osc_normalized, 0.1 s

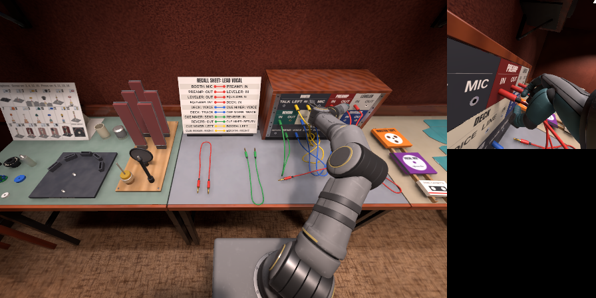R 667 -352 220, 59 -36 -72, 8 -87 50, 12, tips 14 22 91, 14 57 91, 5 36 63. Base. Head 0 49. Camera 18 158 710, 66 0 -75, 0 -100 0

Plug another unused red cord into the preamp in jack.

[-0.003, 0.003, 0.002, 0.000, 0.000, 0.000, 0.70, 0.000, 0.000, 0.000, 0.000, 0.000, 0.000, 0.000, 0.000, 0.000, 0.000, 0.000, 0.000, 0.000, 0.000]
